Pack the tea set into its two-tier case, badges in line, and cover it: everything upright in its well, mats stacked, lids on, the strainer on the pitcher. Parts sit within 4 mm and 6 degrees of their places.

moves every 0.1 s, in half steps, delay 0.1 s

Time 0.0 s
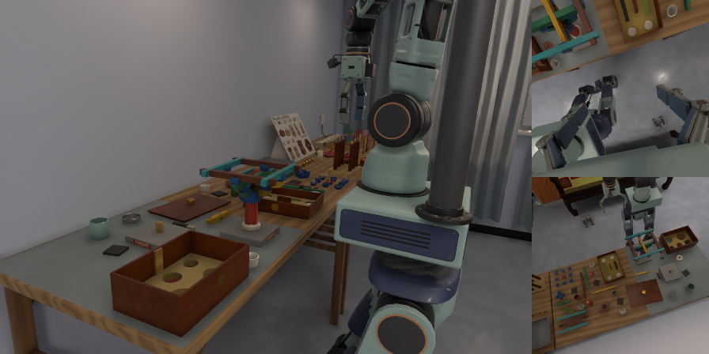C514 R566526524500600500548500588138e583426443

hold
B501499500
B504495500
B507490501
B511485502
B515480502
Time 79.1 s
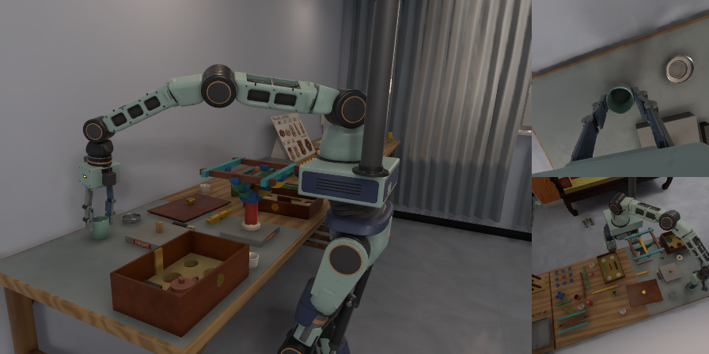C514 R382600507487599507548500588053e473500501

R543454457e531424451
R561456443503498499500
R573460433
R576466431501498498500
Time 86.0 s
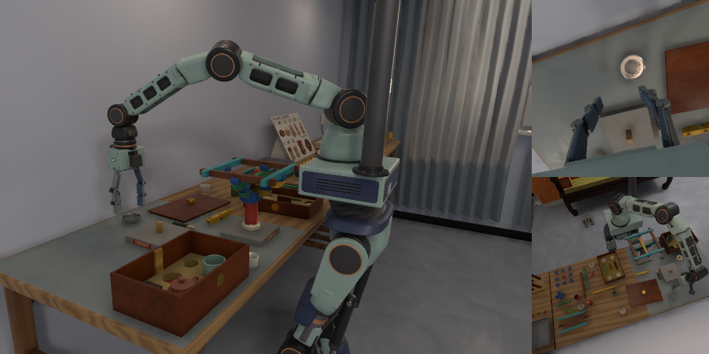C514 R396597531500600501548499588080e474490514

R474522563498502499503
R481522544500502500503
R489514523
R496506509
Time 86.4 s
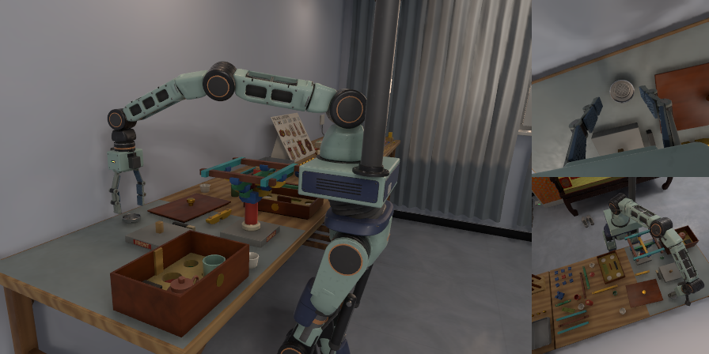C514 R392601541501600500549499587083e471501522

hold
hold
hold
R500500500
hold
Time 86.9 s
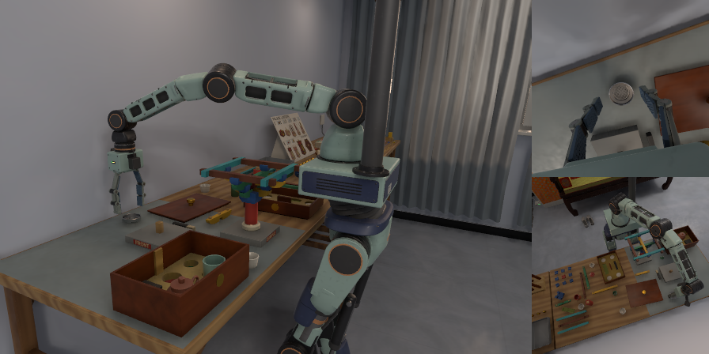C514 R391601541500600500549499587083e471501522

hold
R505520498
R508540497499500502500
R508546497
R503536499
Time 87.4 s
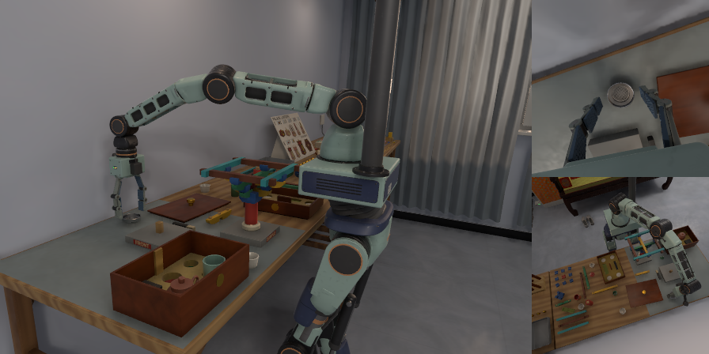C514 R393608541500600500549500587083e471502522

R502520501
R500506500
hold
R500498500500500500460
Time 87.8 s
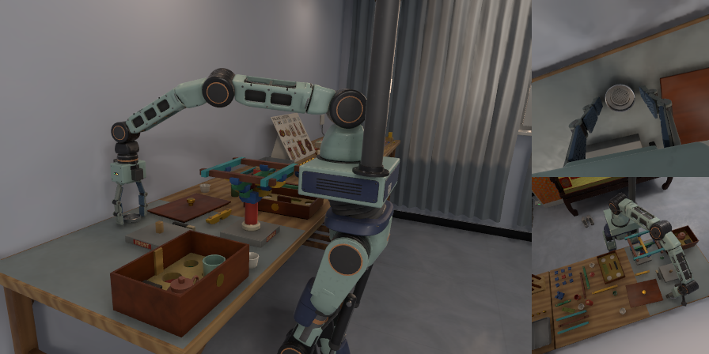C514 R393610541500600500549500587083e471504522

R500500500500500500460
R500500500500500500460
R500500500500500500460
R500500500500500500460
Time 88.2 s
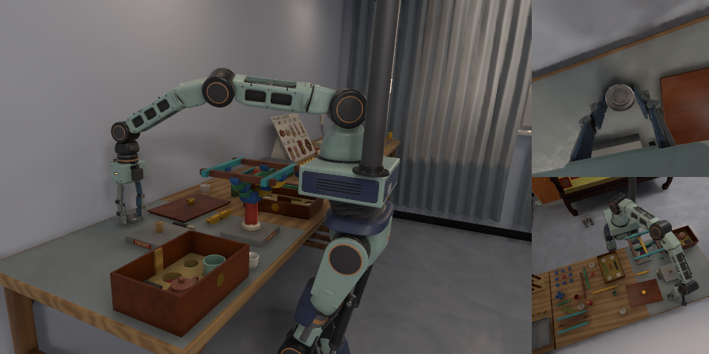C514 R393610541500600500549500587059e471504522

R500500500500500500490
R500500500500500500490
R500500500500500500490
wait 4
R501478498
R504458493
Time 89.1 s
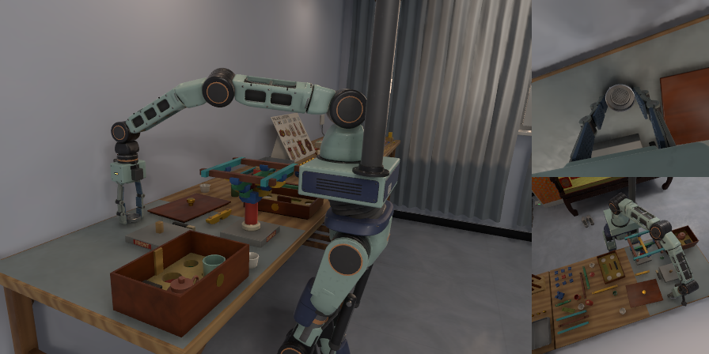C514 R393609541500600500549500587058e471503522

R516446472
R531450451501502498500
R541452429501504498500e525420436
R551460418
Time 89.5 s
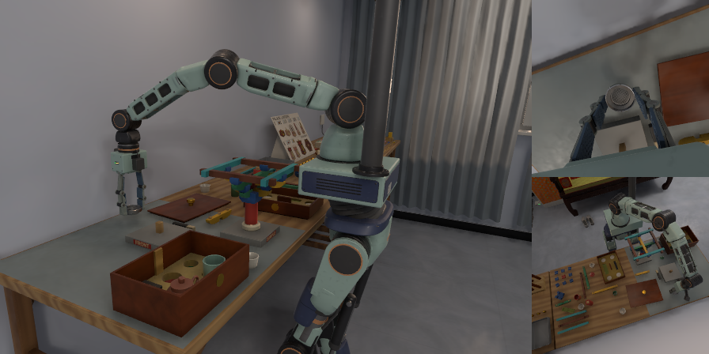C514 R400597529499600500550500586058e475487513

R556468414501502498500
R558472413499504497500
R559474411
R560478414498502499500
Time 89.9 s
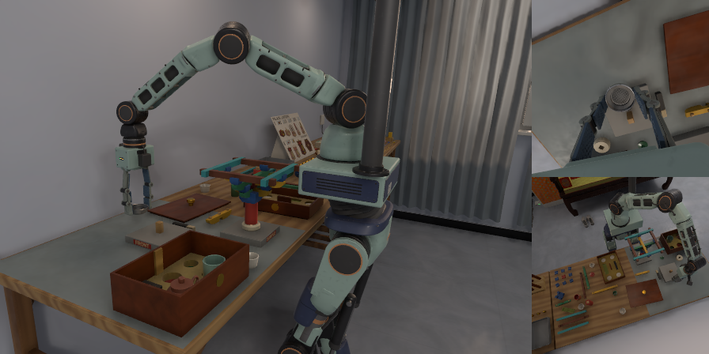C514 R411591512500600500552500585058e483472500

R562480415500502500500
R564482415501504498500
R567484417
R568486420499502497500
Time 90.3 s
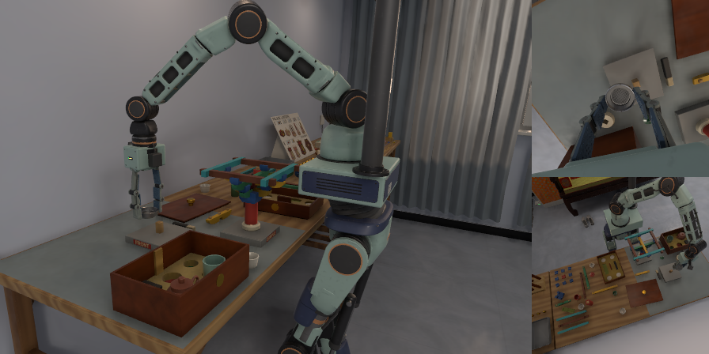C514 R425587494500600500554500584058e493462490

R573486420498504499500
R574486422
R577488424500502500500e556470458
R576490426501504498500
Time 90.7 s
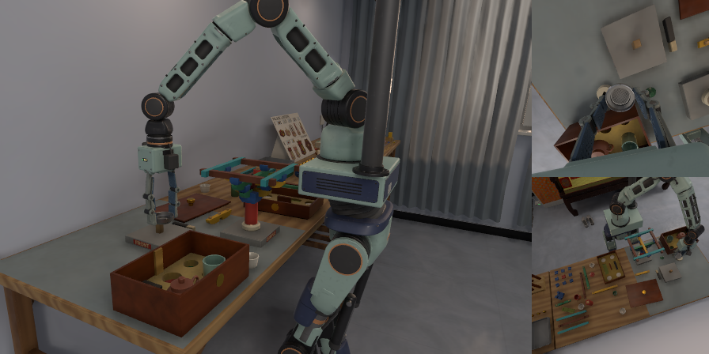C514 R443584475499600500556501583058e505454481

R580492428
R578492431500502500500
R583494431498502499500
R583496431499504497500
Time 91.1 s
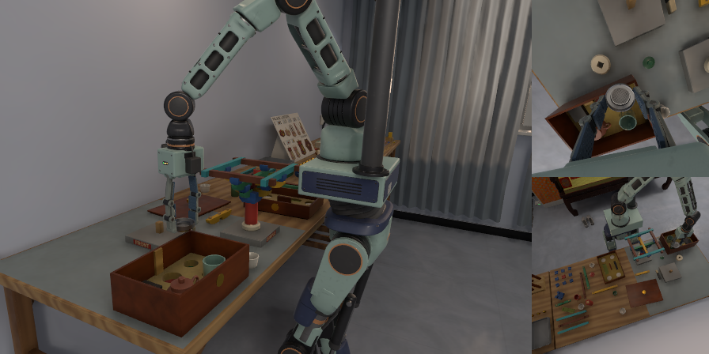C514 R458583461499600500558501582058e517449475

R577498438
R568504447500502500500
R553514459500502500500
R536524471
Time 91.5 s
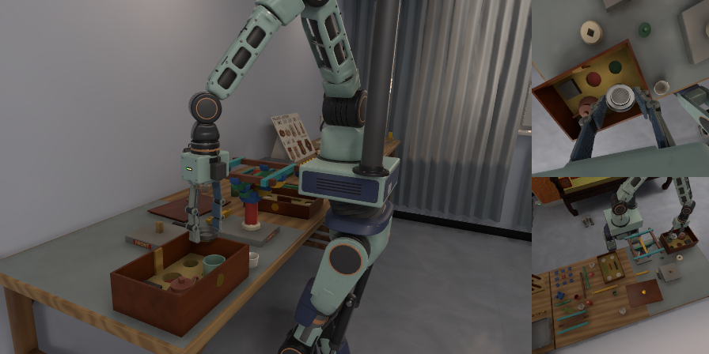C514 R473584450499600500559500580058e526447470

R516530486
R506532496
R502522501
hold
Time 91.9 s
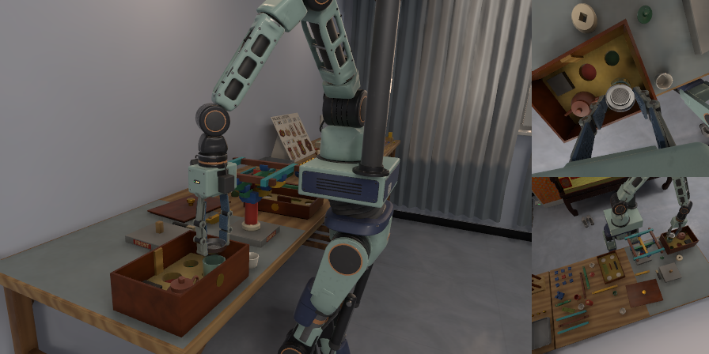C514 R476590448500600500559500580058e524450468

hold
hold
R498512499
R498524499497500501500
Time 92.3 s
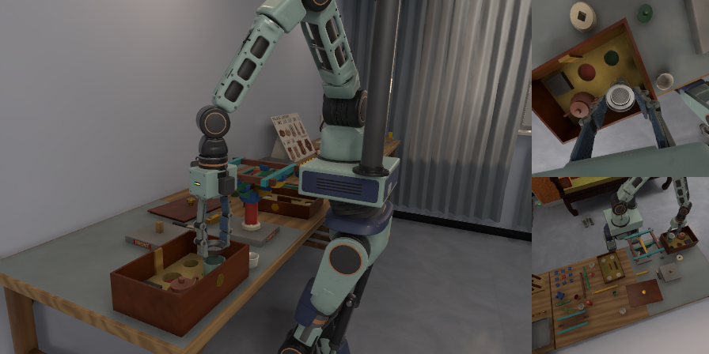C514 R476592448500600500559500580058e524450467

R500524500
R502518501
R500514500
R500514500
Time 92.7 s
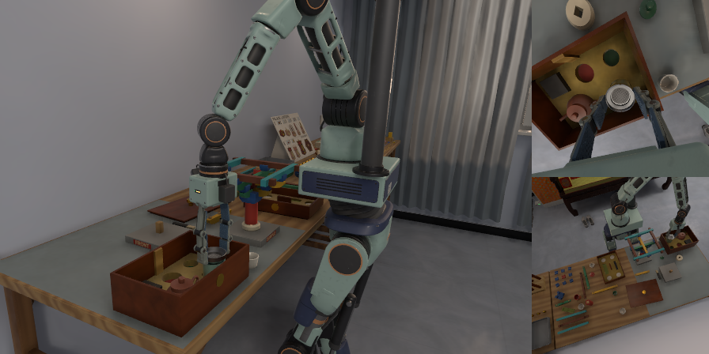C514 R476595448500600499559501580058e521452467

R500510500
hold
hold
hold
R500500500500500500510
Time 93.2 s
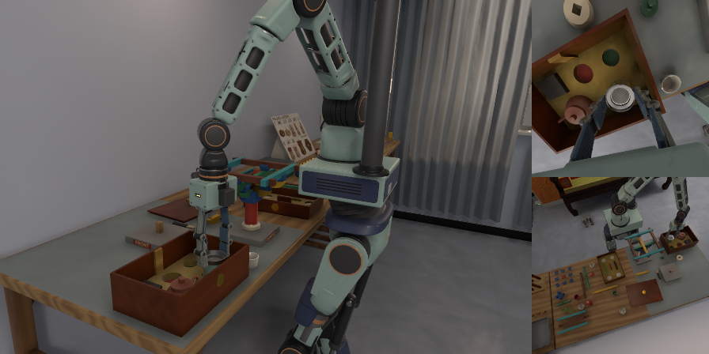C514 R476597448500600499559501580058e520453466

hold
hold
hold
R500486500
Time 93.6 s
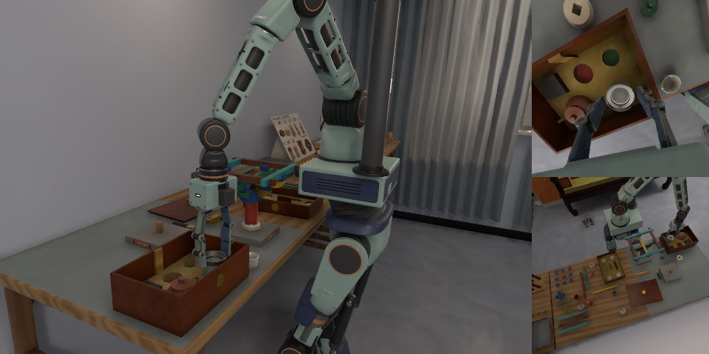C514 R476597448500600499559501580068e520453466

R500466500
R500438500e539468512
R500414500e551458523
R500398504e552452539
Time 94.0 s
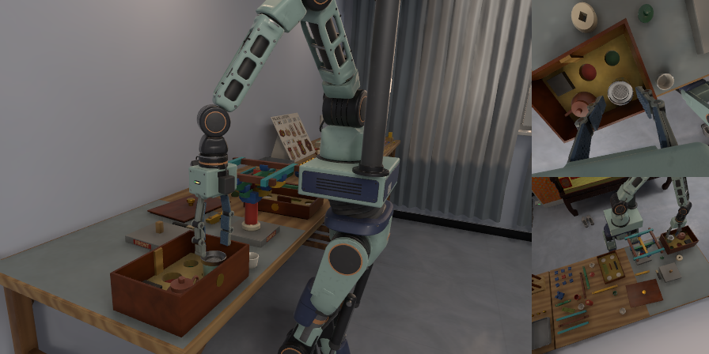C514 R476582448499600499559502580068e528446470

R497396519502502501500e546450552
R494402539503504499500e538454559
R490416562501506498500e530460561
R489430581501506498500
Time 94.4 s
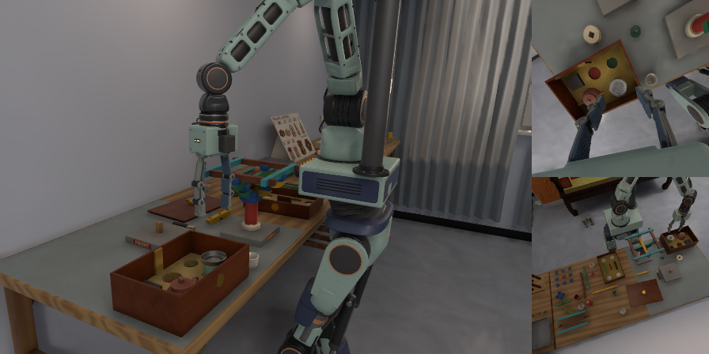C514 R474563456499600499561501579068e537436482

R488444597501508498500
R487458603502508501500
R488470606502508501500
R488476606503510499500
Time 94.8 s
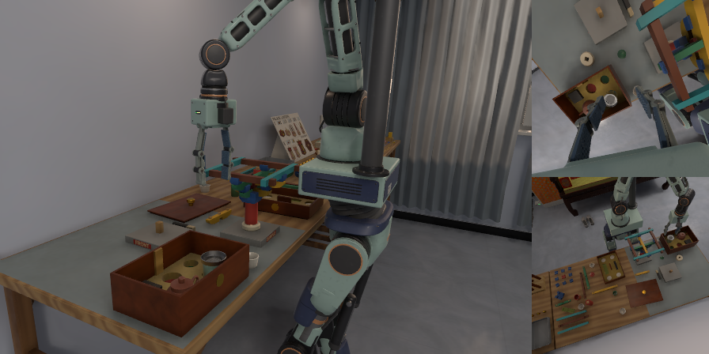C514 R472553480499600499567502574068e540430496

R487482607501510498500
R491488609501508498500
R492490612503508499500
R493494610502510501500
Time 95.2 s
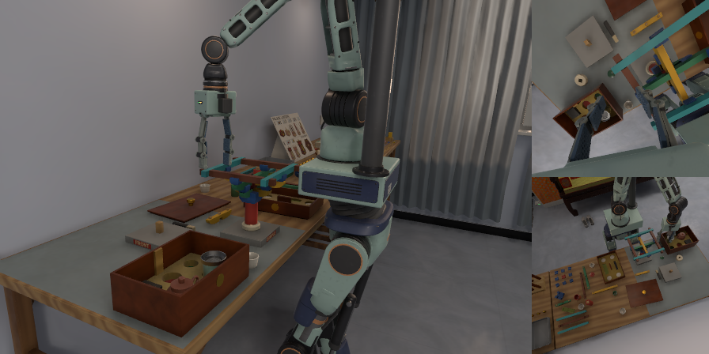C514 R470550502500600499571501570068e541428505

R496498609502510501500
R498500613503510499500
R499502611503510499500e479504506
R501504607502508501500e474506503
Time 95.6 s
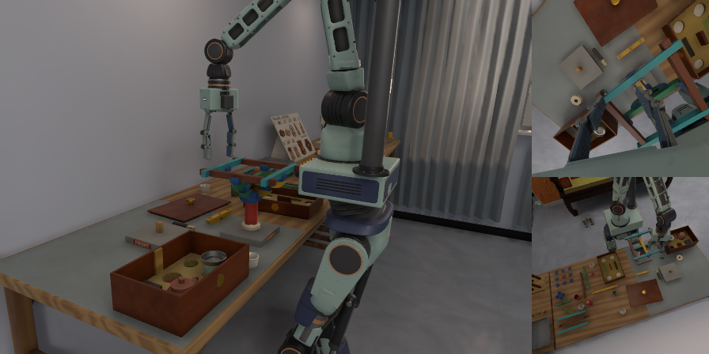C514 R469550526500600499576501565068e539429509

R504506611502508501500e470508507
R506508610503510499500
R509510609503510499500
R511512610502510501497
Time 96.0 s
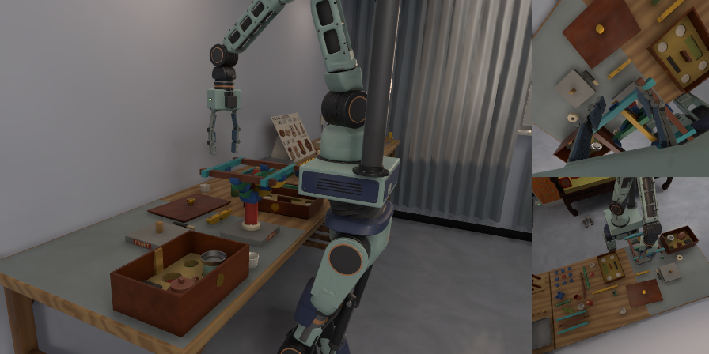C514 R470552550500600500580500560068e531431511

R513514609502510501500
R516514608502510501497
R520516610503510499500
R523518607503508499500
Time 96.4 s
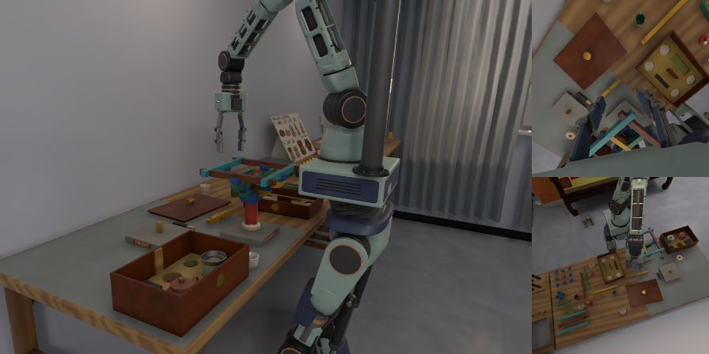C514 R474555574500600500584500554065e520435518

R526518606502508501500e454526544
R529518605502510501500
R531520604502510501500
R532522603502510501500
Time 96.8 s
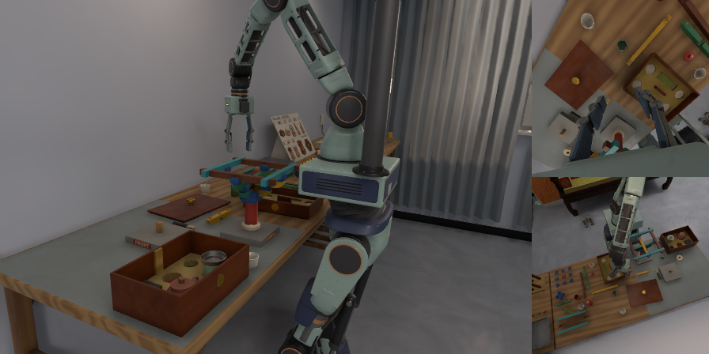C514 R480559597500600500588500548065e511441530

R535522602502510501500
R537524601503510499500
R540526600503508499500
R543526599500508500500e484544573
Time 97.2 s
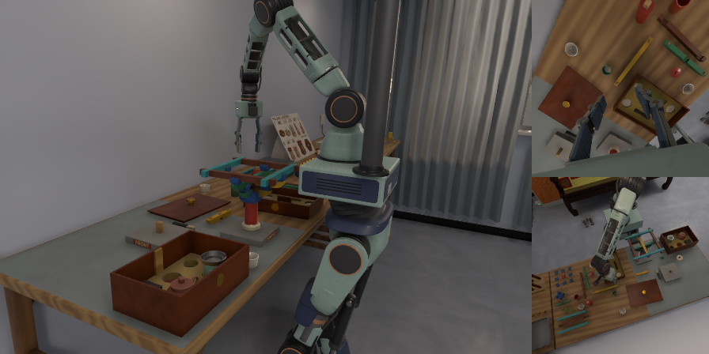C514 R489565621500600500591500541065e506449546

R543528599502510501500
R544530597502510501500
R546530596502508501500
R547532594502508501500
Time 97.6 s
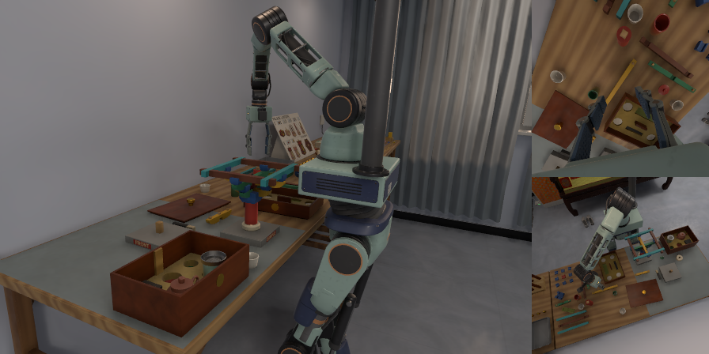C514 R498571640500600500594500535065e506460563

R547534594502508501500
R548536593503508499500
R549538591503510499500e523566571
R548540588502510501500e528572570
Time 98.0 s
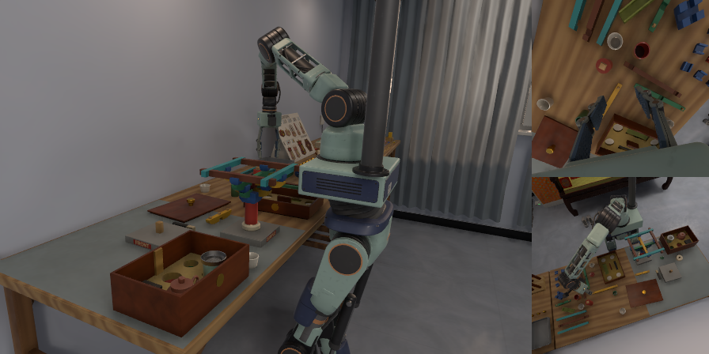C514 R508578660501600500596499529065e510473580

R549546591502508501500
R543548581502506501500
R536550567502506501500
R525548548504506502500
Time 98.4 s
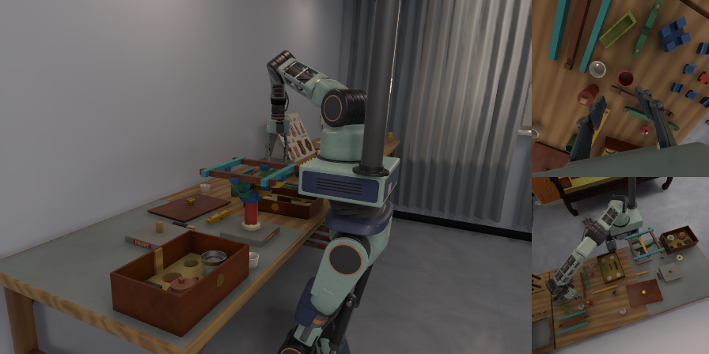C514 R518589677501600499597500524065e520491595

R515540529
R506526514
hold
hold
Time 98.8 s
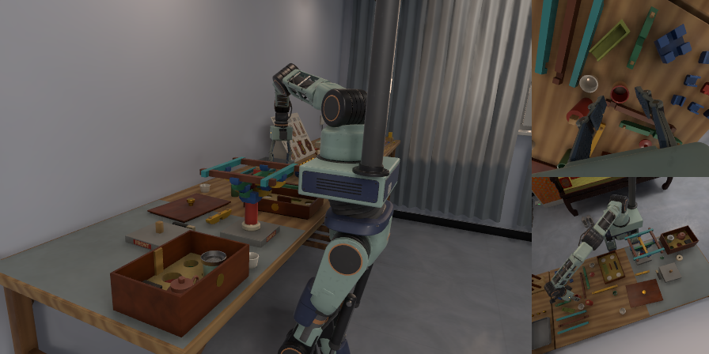C514 R520595681500600500597500523065e523497598

hold
hold
R498514499
R499528497498500499500
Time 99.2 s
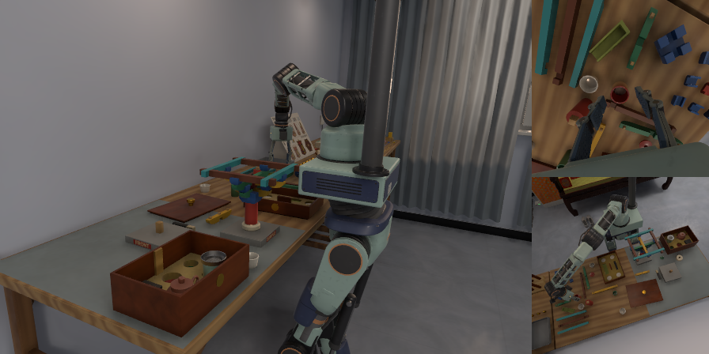C514 R520596681500600501597500523065e523498598

R498536495
R500536496
R499530497
R500524500
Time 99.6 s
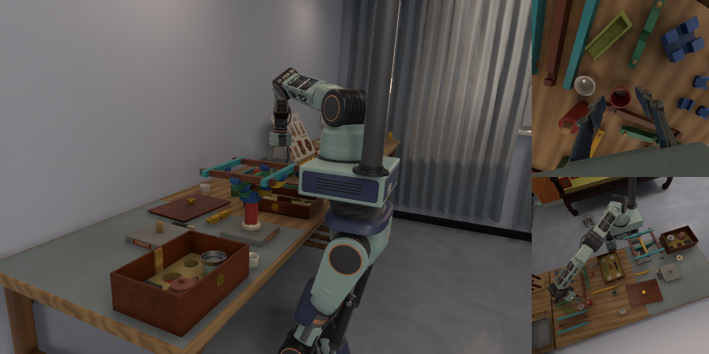C514 R520604680500600500597500523065e523502599

R500514500
hold
hold
R500498500500500500460
R500500500500500500460
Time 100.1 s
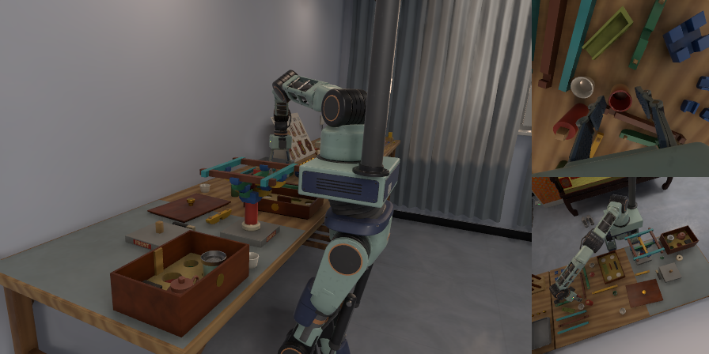C514 R520605680500600500597500522065e523503599

R500500500501500498460
R500500500500500500460
R500500500500500500460
R500500500500500500490
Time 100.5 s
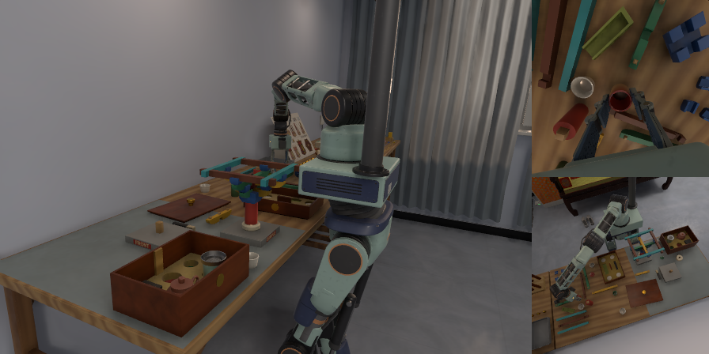C514 R520605680500600500597500522043e523503599

R500500500500500500490
R500500500500500500490
hold
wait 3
R500476500
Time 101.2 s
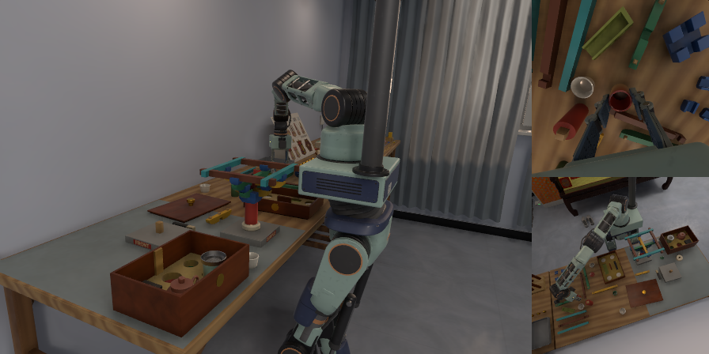C514 R520605680501600500597499523043e523503599

R499452497
R496424485e483444480
R494412471500498500500e474426467
R490406453500496500500
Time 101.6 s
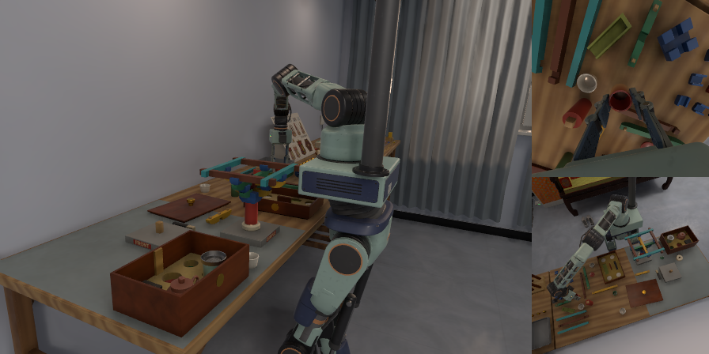C514 R519593678500600500597500523043e519491594

R489414437498494499500
R486424424498494499500
R483430416498494499500
R481438411498494499500
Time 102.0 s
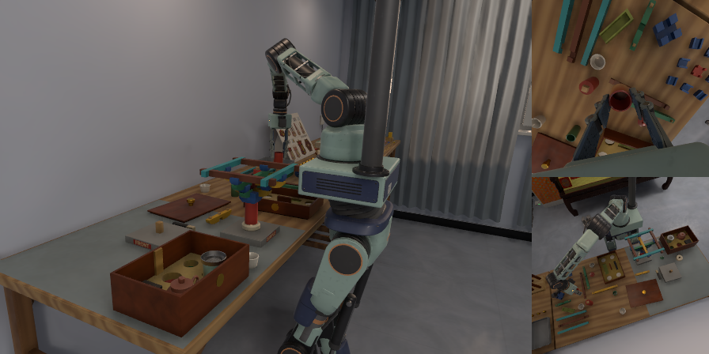C514 R516574662500600501596500527043e514470580

R483446407496494498500
R482452404496494498500e488434420
R480454399498492499500e493436414
R479458398498492499500
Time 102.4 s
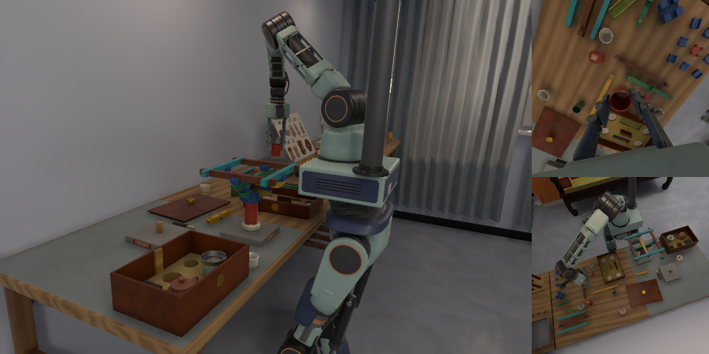C514 R513564644500600501595500531043e512454562

R479460398498492499500
R480464399496494498500
R478468396496494498500
R477472397498492499500
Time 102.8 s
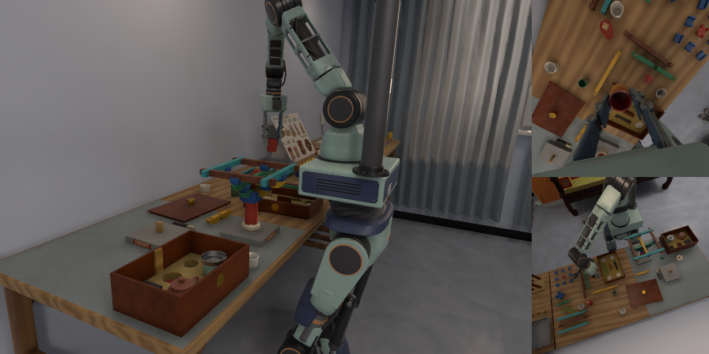C514 R508556622500600501593500536043e517441543

R476472399498492499500
R477474397498492499500e547462427
R475476396498492499500
R473480396498492499500
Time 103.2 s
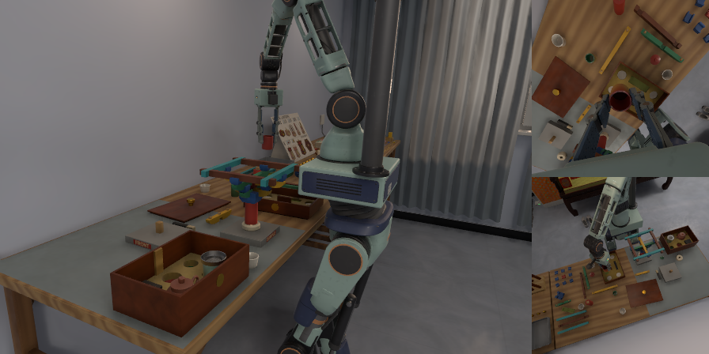C514 R503549596500600501591500542042e529432527

R473480396498494499500
R473482396498494499500
R473484396498492499500
R473486396497492501500
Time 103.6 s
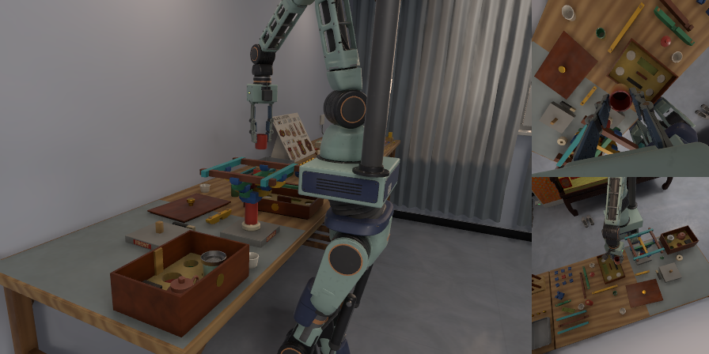C514 R497546576501600501589499546042e548426522

R471488396497492501500
R470490394498492499500
R470492394498494499500
R468492393497494501500
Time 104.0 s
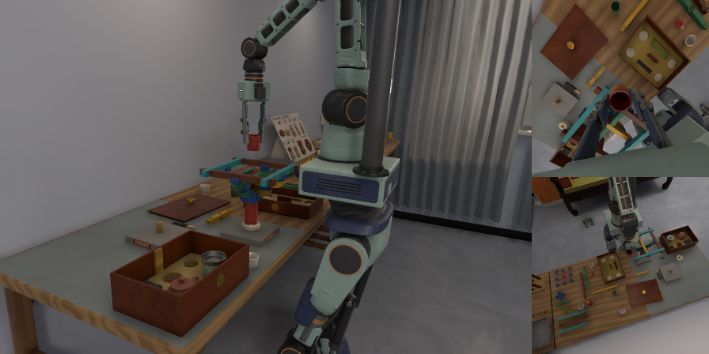C514 R490543551501600501586499552042e559426524

R469494396497492501500
R467496395497492501500
R464500396497492501500
R464502396498492499500
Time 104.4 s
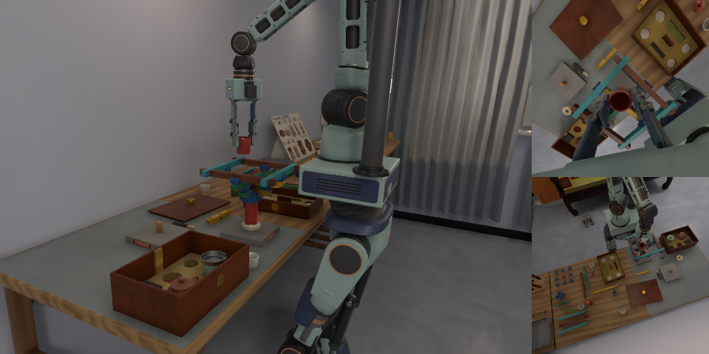C514 R484542531501600501583499556042e557426522

R466504397498494499500
R463504397499494502500
R463506397499492502500
R462510397497492501500
